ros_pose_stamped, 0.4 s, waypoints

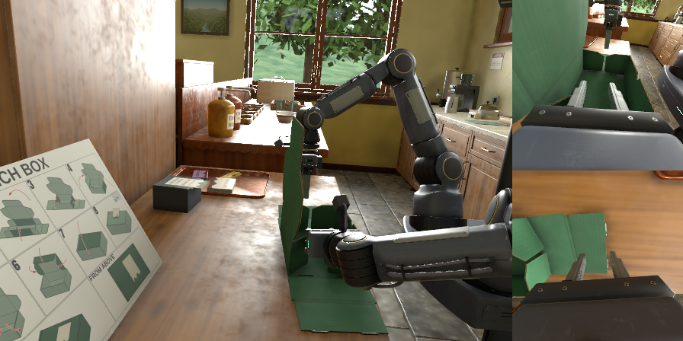R 468 -162 62, 0 8 -100, 3 -100 -8, 45. L 463 162 72, 13 -96 -23, -99 -14 0, 41. Base. Camera 604 945 419, 1 -97 -26, -100 -3 5
right_pose: {position: {x: 0.4685, y: -0.1616, z: 0.0617}, orientation: {x: -0.999, y: -0.015, z: 0.000, w: 0.042}}
right_gripper: {position: 0.0449}
left_pose: {position: {x: 0.4627, y: 0.1617, z: 0.0719}, orientation: {x: 0.591, y: -0.516, z: 0.468, w: 0.406}}
left_gripper: {position: 0.0414}
base: {forward: 0.0000, left: 0.0000, turn_left: 0.000}

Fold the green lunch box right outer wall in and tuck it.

right_pose: {position: {x: 0.4691, y: -0.1610, z: 0.0522}, orientation: {x: -0.999, y: -0.014, z: 0.000, w: 0.040}}
right_gripper: {position: 0.0625}
left_pose: {position: {x: 0.4638, y: 0.1628, z: 0.0621}, orientation: {x: 0.594, y: -0.513, z: 0.466, w: 0.409}}
base: {forward: 0.0001, left: 0.0000, turn_left: 0.000}
